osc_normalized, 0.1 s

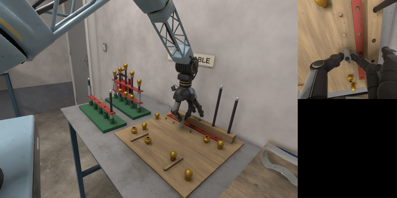R 798 278 75, 6 0 -100, 99 -9 6, 15, tips 0 -21 175, 30 106 171, 0 17 178, -30 106 170. Camera 219 -256 466, 52 78 -36, 84 -54 4

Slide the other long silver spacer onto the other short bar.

[0.000, 0.001, 0.032, 0.000, 0.000, 0.000, 0.99, 0.000, 0.000, 0.000, 0.000, -0.008, 0.005, 0.000, 0.000, 0.000, 0.000, -0.015, 0.006]
